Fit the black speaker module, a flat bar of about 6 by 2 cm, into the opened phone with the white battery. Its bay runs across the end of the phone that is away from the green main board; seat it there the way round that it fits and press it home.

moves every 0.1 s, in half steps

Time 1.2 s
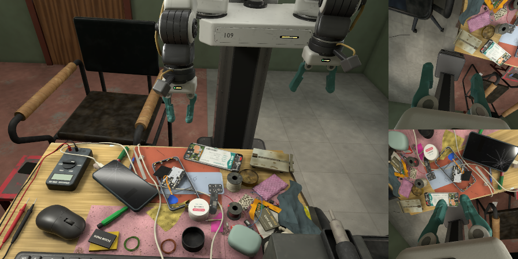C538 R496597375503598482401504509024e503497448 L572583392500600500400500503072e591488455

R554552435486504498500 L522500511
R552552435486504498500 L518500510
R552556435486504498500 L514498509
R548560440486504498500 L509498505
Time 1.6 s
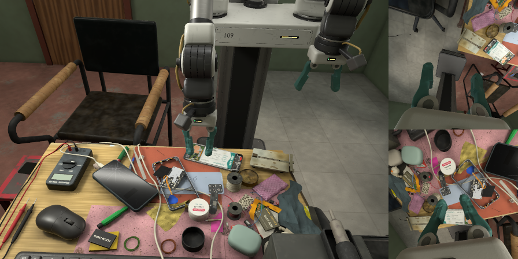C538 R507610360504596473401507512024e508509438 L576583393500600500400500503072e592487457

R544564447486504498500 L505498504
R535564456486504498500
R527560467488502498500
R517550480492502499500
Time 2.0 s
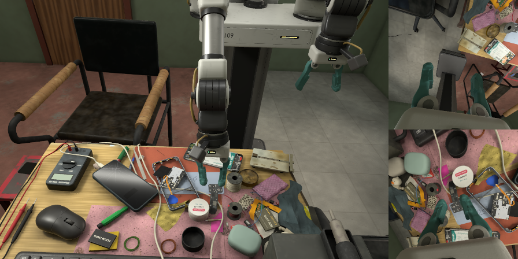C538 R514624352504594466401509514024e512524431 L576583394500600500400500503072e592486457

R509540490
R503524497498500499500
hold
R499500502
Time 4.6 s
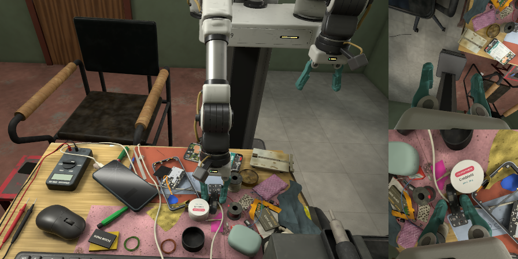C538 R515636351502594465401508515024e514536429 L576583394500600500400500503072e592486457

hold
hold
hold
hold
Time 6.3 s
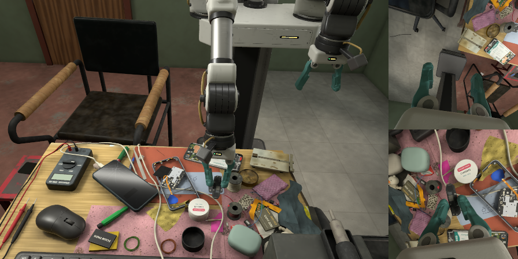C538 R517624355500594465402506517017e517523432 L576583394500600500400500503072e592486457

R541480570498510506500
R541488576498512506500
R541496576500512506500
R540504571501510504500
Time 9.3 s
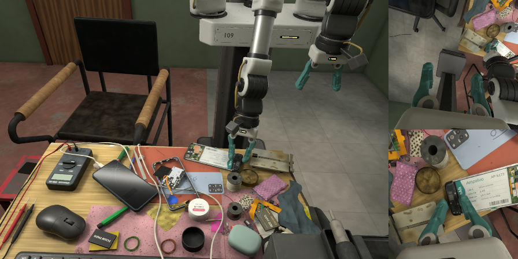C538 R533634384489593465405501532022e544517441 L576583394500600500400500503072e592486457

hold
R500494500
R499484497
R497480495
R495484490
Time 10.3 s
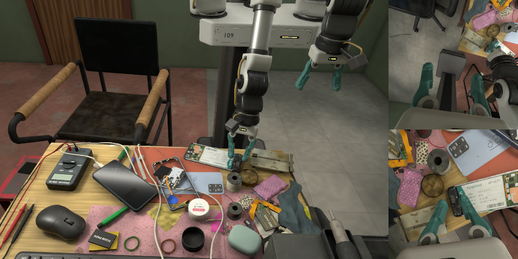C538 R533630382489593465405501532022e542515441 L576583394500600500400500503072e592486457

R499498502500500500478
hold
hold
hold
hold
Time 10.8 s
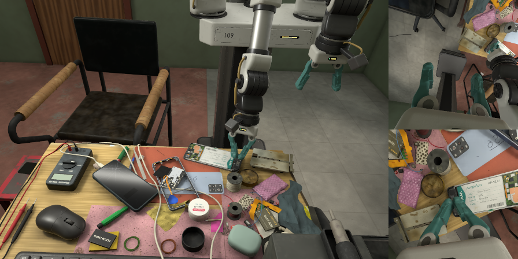C538 R533630382489593465405501532000e542515441 L576583394500600500400500503072e592486457

hold
R499502502
R499510502
R499514502
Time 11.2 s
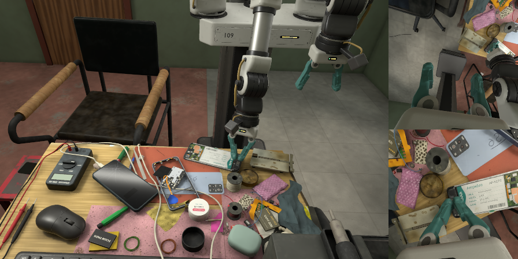C538 R532632382489593465405500532000e542516441 L576583394500600500400500503072e592486457

R499512502
R500510500
R500508500
R499508502
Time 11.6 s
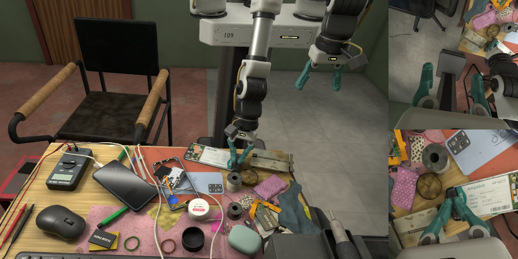C538 R533635381489593465405501532000e542518440 L576583394500600500400500503072e592486457

R499508502
R499508502
R499512502
R499514502
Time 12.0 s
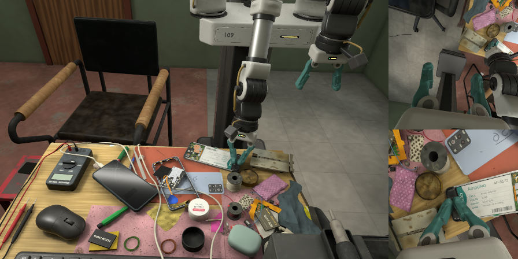C538 R533635381489593464405501532000e543520439 L576583394500600500400500503072e592486457

R499518502
R499520502
hold
R499516502
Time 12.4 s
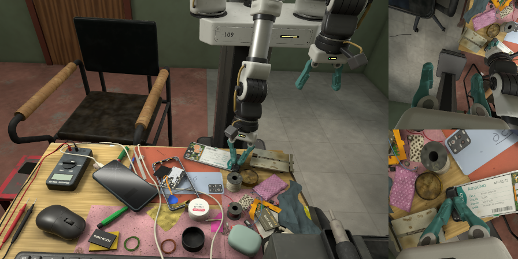C538 R533635381488593464405500532000e543520439 L576583394500600500400500503072e592487457

R499508502
R499498502
R499486502
R499476502500500500518
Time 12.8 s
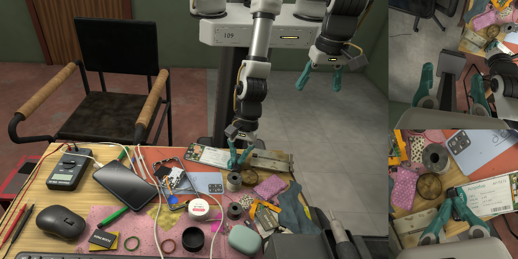C538 R533634381489593465405501532000e542519440 L576583393500600500400500503072e592487457

R499472504
R501478504
hold
hold
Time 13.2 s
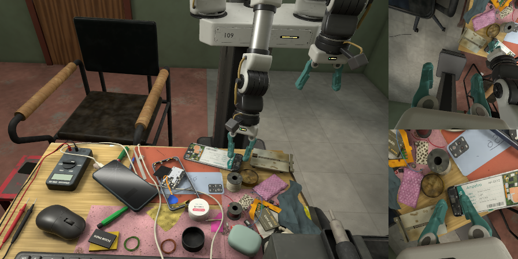C538 R533630382489593465405500532024e542515441 L576583394500600500400500503072e592486457

hold
hold
R499498502
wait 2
R499474504
R499448510500500500540
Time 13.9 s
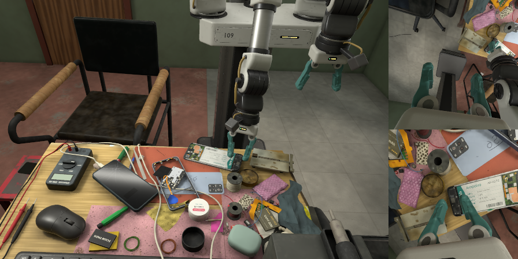C538 R532628382489593465405500532024e542513442 L576583394500600500400500503072e592486457

R498430520500500500540
R494426532500500500540
R492436539500500500540
R493450542500500500529
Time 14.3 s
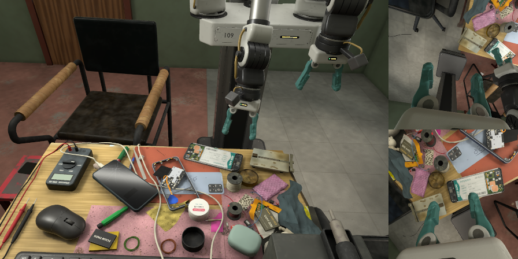C538 R532614388489593465405501532063e540500450 L576583394500600500400500503072e592486457

R494464538
R495474530
R496486518
hold
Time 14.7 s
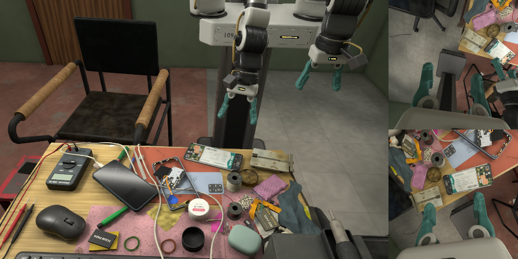C538 R531608394489593464405501532072e539494456 L576583394500600500400500503072e592487457

R499498502
hold
hold
hold
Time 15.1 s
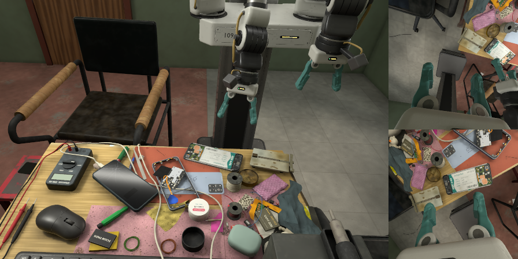C538 R530608394489593465405501532072e540494456 L576583394500600500400500503072e592487457

hold
hold
hold
hold
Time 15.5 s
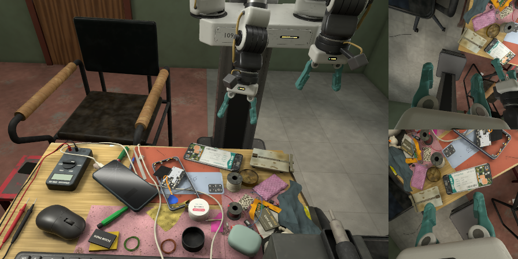C538 R530608394489593465405501532072e540494456 L576583394500600500400500503072e592487457

hold
hold
hold
hold
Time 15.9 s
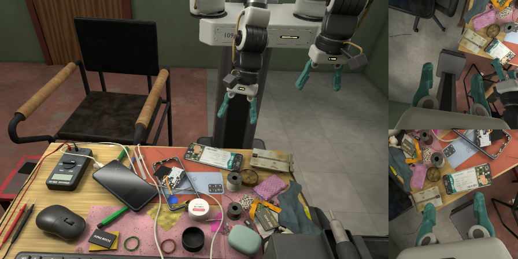C538 R530608394489593465405501532072e540494456 L576583394500600500400500503072e592487457

done
